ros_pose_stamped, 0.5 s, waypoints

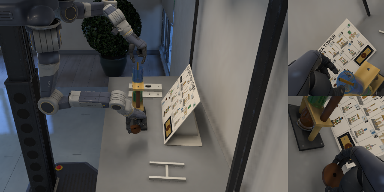R 426 -160 104, 0 -1 -100, 77 64 0, 51, tips 15 14 124, 24 80 125, 6 79 125, -10 40 57, -21 40 52. L 449 69 358, 1 -1 -100, -94 35 -1, 17, tips 15 -24 124, 15 -69 125, 6 -44 73, -10 -41 66, -21 -40 59. Base. Camera 384 -1288 939, 6 86 -50, 100 -6 2
right_pose: {position: {x: 0.4263, y: -0.1597, z: 0.1043}, orientation: {x: 0.427, y: 0.904, z: -0.003, w: 0.001}}
right_gripper: {position: 0.0510}
right_thumb: {thumb_x: 0.0151, thumb_y: 0.0135, thumb_z: 0.1244}
right_index: {index_x: 0.0237, index_y: 0.0796, index_z: 0.1253}
right_middle: {middle_x: 0.0058, middle_y: 0.0794, middle_z: 0.1251}
right_ring: {ring_x: -0.0097, ring_y: 0.0403, ring_z: 0.0572}
right_little: {little_x: -0.0215, little_y: 0.0404, little_z: 0.0518}
left_pose: {position: {x: 0.4494, y: 0.0694, z: 0.3575}, orientation: {x: -0.571, y: 0.821, z: -0.008, w: 0.001}}
left_gripper: {position: 0.0171}
left_thumb: {thumb_x: 0.0147, thumb_y: -0.0243, thumb_z: 0.1239}
left_index: {index_x: 0.0149, index_y: -0.0693, index_z: 0.1253}
left_middle: {middle_x: 0.0064, middle_y: -0.0435, middle_z: 0.0734}
left_ring: {ring_x: -0.0096, ring_y: -0.0407, ring_z: 0.0656}
left_little: {little_x: -0.0212, little_y: -0.0398, little_z: 0.0587}
base: {forward: 0.0000, left: 0.0000, turn_left: 0.000}

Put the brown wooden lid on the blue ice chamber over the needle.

right_pose: {position: {x: 0.4264, y: -0.1159, z: 0.2329}, orientation: {x: 0.427, y: 0.904, z: -0.003, w: 0.001}}
right_gripper: {position: 0.0360}
right_thumb: {thumb_x: 0.0162, thumb_y: 0.0341, thumb_z: 0.1212}
right_index: {index_x: 0.0227, index_y: 0.0711, index_z: 0.1242}
right_middle: {middle_x: 0.0058, middle_y: 0.0693, middle_z: 0.1230}
right_ring: {ring_x: -0.0097, ring_y: 0.0425, ring_z: 0.0561}
right_little: {little_x: -0.0215, little_y: 0.0414, little_z: 0.0510}
left_pose: {position: {x: 0.4566, y: 0.1437, z: 0.3868}, orientation: {x: -0.571, y: 0.821, z: -0.007, w: 0.001}}
left_gripper: {position: 0.0172}
left_thumb: {thumb_x: 0.0146, thumb_y: -0.0245, thumb_z: 0.1239}
left_index: {index_x: 0.0147, index_y: -0.0690, index_z: 0.1253}
left_middle: {middle_x: 0.0063, middle_y: -0.0439, middle_z: 0.0732}
left_ring: {ring_x: -0.0096, ring_y: -0.0401, ring_z: 0.0659}
left_little: {little_x: -0.0213, little_y: -0.0388, little_z: 0.0596}
base: {forward: 0.0001, left: -0.0001, turn_left: 0.000}
